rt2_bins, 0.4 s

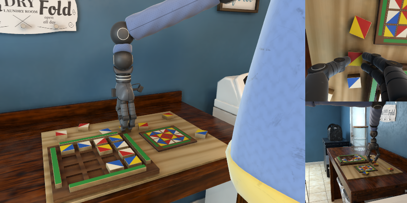R 809 -168 946, 0 1 -100, -97 26 0, 27, tips 0 -26 177, 15 24 178, -15 24 178. Base. Camera 76 325 1310, 72 -63 -29, -66 -75 1

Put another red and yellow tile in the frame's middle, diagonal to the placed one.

0 128 128 128 128 128 128 225 128 132 128 128 124 128 128 125 128 128 128 128
